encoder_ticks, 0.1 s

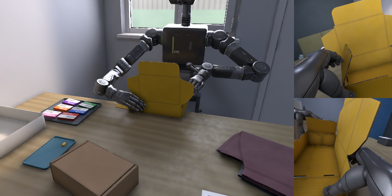R joints 57 28 -37 45 115 -83 -59, 558 -164 829, -28 58 -76, 47 78 42, 88, tips 34 -3 124, 21 100 125, 4 100 125, -12 100 122, -28 100 105. L joints 52 50 -76 132 -10 -61 99, 463 78 890, 48 -42 -77, -86 -4 -52, 82, tips 16 1 125, 20 -96 125, 4 -96 126, -12 -97 121, -28 -96 107. Torso joints 249. Base. Camera 1518 173 1321, -88 -26 -40, -28 96 0
2693,2365,1623,2563,3352,1107,1378,88,34,-3,124,21,100,125,4,100,125,-12,100,122,-28,100,105,2640,2613,1185,3548,1929,1350,3178,82,16,1,125,20,-96,125,4,-96,126,-12,-97,121,-28,-96,107,249,0,0,2048

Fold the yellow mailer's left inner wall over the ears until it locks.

2682,2361,1627,2552,3353,1105,1343,96,14,-17,120,22,99,126,4,99,125,-12,99,122,-28,100,104,2720,2591,1159,3533,2067,1335,3061,81,17,0,125,21,-96,125,4,-96,126,-12,-97,121,-28,-97,107,248,0,0,2048
